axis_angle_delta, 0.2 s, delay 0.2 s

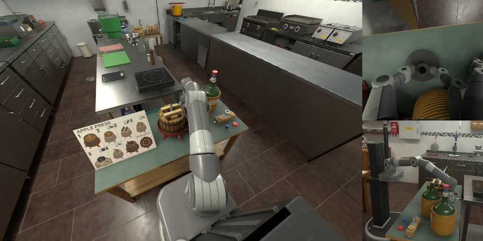R 770 -290 32, 5 -1 -100, -19 -98 0, 31, tips 0 -29 175, 30 115 165, 0 25 177, -30 115 165. Base. Camera 11 123 834, 59 -28 -75, -43 -90 0

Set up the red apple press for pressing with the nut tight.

position: 0.2 0.3 3.4; gripper: 1.6; thumb: 0.0 2.6 -1.0; index: 0.0 -1.3 0.9; middle: 0.0 -3.7 -1.7; ring: 0.0 -1.3 0.9
base: 0.0 0.0 0.0
